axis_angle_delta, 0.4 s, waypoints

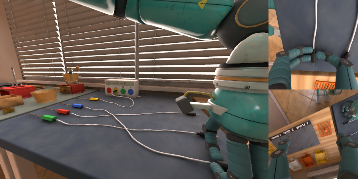R 444 -222 259, 0 0 -100, 0 100 0, 126, tips 0 -75 146, 12 74 147, -12 74 147. L 364 8 -1, -1 0 -100, 94 34 -1, 6, tips 0 13 128, 12 -9 130, -12 -11 130. Base. Head 37 12. Camera 171 55 171, 79 58 -21, 60 -80 0

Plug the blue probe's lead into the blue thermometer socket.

right position: 0.0 0.0 0.0
left position: -0.1 0.2 1.3; rotation: 0.13 0.08 0.99 0.5; gripper: 0.0; thumb: 0.0 -1.0 -0.5; index: 0.0 0.8 -0.4; middle: 0.0 1.0 -0.4
base: 0.0 0.0 0.0
